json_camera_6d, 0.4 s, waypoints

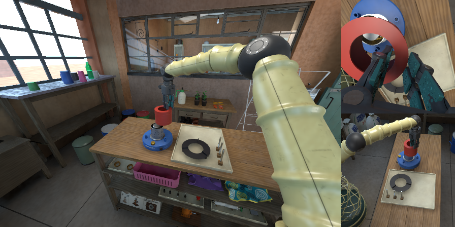R -13 -55 812, 1 89 45, 82 -26 51, 30. Camera 1435, 0 -90 -44
{"arm": {"position": [-0.013, -0.055, 0.812], "rotation": [-0.573, -0.361, 0.736, 0.819, -0.264, 0.509], "gripper": 0.030}}

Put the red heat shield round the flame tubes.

{"arm": {"position": [-0.060, -0.043, 0.805], "rotation": [-0.562, -0.368, 0.741, 0.827, -0.257, 0.500], "gripper": 0.020}}
